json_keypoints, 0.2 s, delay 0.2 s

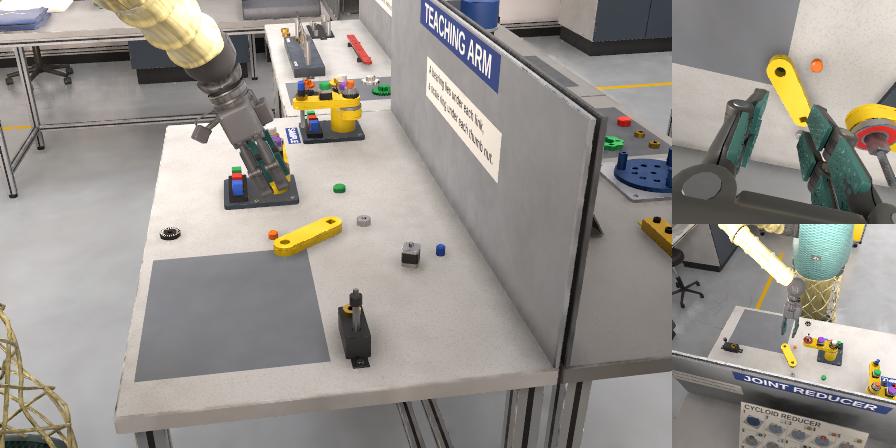R 715 -38 138, 38 -2 -93, 6 100 0, 42. Base. Camera 699 -1199 652, 9 88 -47, 99 -12 -2
{"arm": {"points": [670.1, -35.0, 249.1, 713.5, -68.6, 138.0, 717.4, -7.1, 138.0]}, "base": [0.0, 0.0, 0.000]}

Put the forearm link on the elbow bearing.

{"arm": {"points": [650.0, -60.9, 208.3, 731.8, -77.1, 115.0, 714.7, -8.1, 115.1]}, "base": [0.2, 0.0, 0.000]}
